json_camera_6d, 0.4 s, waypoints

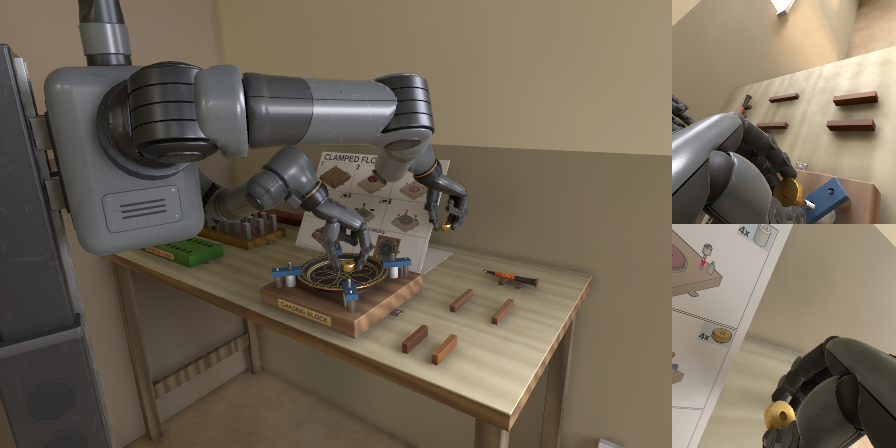R 262 -1 1070, 4 96 29, 92 -15 35, 22, tips 17 27 123, 25 67 124, 6 65 124, -13 42 57. L 23 77 887, 4 95 30, -99 7 -9, 23, tips 16 -26 123, 25 -66 125, 6 -65 125, -14 -43 56. Base. Camera 469, -4 -95 -29
{"right": {"position": [0.262, -0.001, 1.070], "rotation": [-0.377, -0.255, 0.890, 0.925, -0.150, 0.349], "gripper": 0.022, "thumb": [0.017, 0.027, 0.123], "index": [0.025, 0.067, 0.124], "middle": [0.006, 0.065, 0.124], "ring": [-0.013, 0.042, 0.057]}, "left": {"position": [0.023, 0.077, 0.887], "rotation": [0.105, 0.293, -0.950, -0.994, 0.070, -0.088], "gripper": 0.023, "thumb": [0.016, -0.026, 0.123], "index": [0.025, -0.066, 0.125], "middle": [0.006, -0.065, 0.125], "ring": [-0.014, -0.043, 0.056]}, "base": [0.000, 0.000, 0.000]}

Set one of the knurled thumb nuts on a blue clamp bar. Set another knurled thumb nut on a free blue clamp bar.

{"right": {"position": [0.262, -0.001, 1.070], "rotation": [-0.377, -0.255, 0.890, 0.925, -0.150, 0.349], "gripper": 0.007, "thumb": [0.018, 0.037, 0.120], "index": [0.024, 0.060, 0.122], "middle": [0.006, 0.060, 0.122], "ring": [-0.013, 0.041, 0.058]}, "left": {"position": [0.024, 0.087, 0.891], "rotation": [0.104, 0.293, -0.950, -0.994, 0.070, -0.088], "gripper": 0.008, "thumb": [0.019, -0.038, 0.120], "index": [0.024, -0.058, 0.123], "middle": [0.006, -0.060, 0.122], "ring": [-0.013, -0.043, 0.056]}, "base": [0.000, 0.000, 0.000]}
